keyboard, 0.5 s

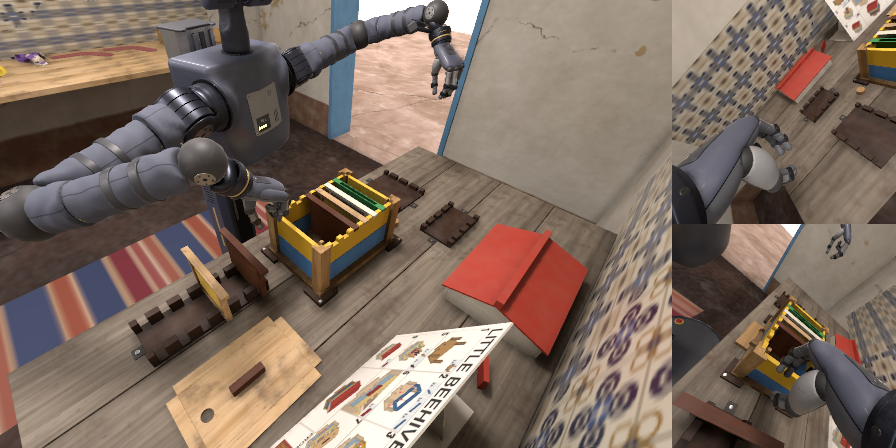R -132 452 506, 1 100 1, 71 -2 71, 28, tips 15 25 125, 24 68 125, 7 69 125, -10 40 65, -21 39 59. L 345 337 1010, 0 100 0, -47 0 88, 21, tips 15 -29 124, 23 -65 125, 7 -65 125, -10 -40 66, -21 -39 59. Base. Camera 635, 3 67 74, 100 -4 0

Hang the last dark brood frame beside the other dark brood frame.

R> a54 f26 s31 e1 x1 ring 0 0 1
